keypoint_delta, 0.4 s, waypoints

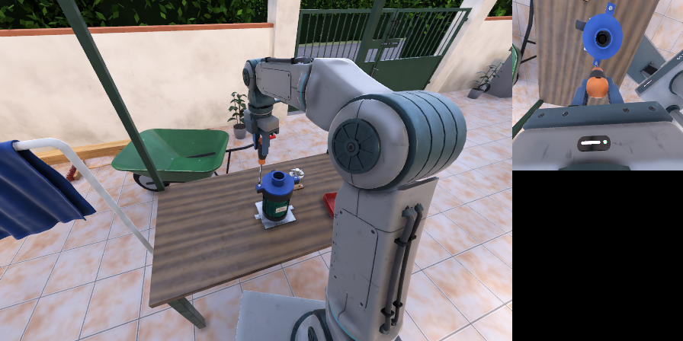R 17 357 500, 3 100 1, 61 -1 -79, 32. Base. Head 7 42. Camera 750, 0 67 74, 100 0 0

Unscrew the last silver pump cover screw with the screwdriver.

R508478502520499500480500502 B500500500 E499500
